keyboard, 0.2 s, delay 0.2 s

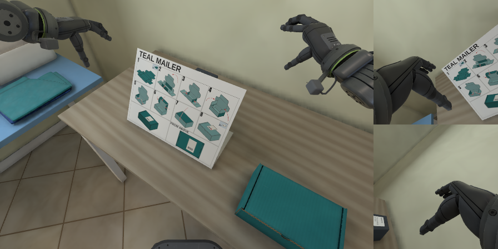R 254 229 429, -24 62 75, -19 -79 59, 81, tips 13 -11 103, 18 85 105, 3 90 105, -10 90 102, -23 87 86. L -250 259 464, 17 94 30, -47 34 -82, 81, tips 13 11 103, 18 -88 105, 4 -89 105, -11 -90 102, -23 -88 86. Base. Head 0 52. Camera 1400, 0 79 61, 100 0 0

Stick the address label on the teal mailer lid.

R> a1 x1 L> a1 B 30 16 4.4
